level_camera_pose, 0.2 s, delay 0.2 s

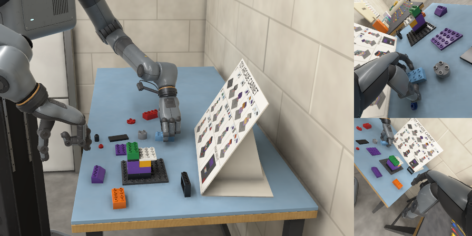R -230 424 809, 0 100 0, 90 0 44, 52, tips 17 0 124, 28 93 125, 6 44 75, -13 40 67. L -23 609 1270, 0 100 1, -23 -1 97, 26, tips 17 -17 110, 27 -75 110, 6 -43 74, -13 -41 66. Base. Camera 617, 1 39 92, 100 -2 0
R443606452500600500590500544052t500500500i500500500m500500500r500500500 L494652568500600501477499597026t500500500i500500500m500500500r500500500 B500500500

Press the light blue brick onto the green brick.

R443606452500600500590500544053t500499500 L494652568500600501477499597024t500499498i500501499r500500501
